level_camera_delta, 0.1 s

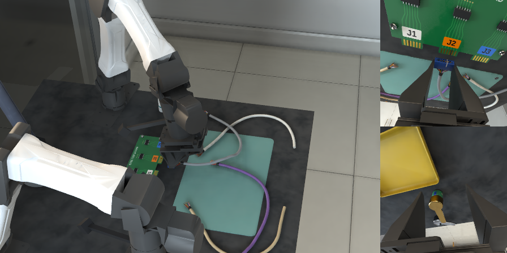R -144 995 670, 1 100 -6, 35 5 93, 75. L -82 1076 1077, 17 98 -4, 19 0 98, 31. Camera 1116, -2 67 74, 100 4 0

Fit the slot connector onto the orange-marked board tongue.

L496500502500502500490
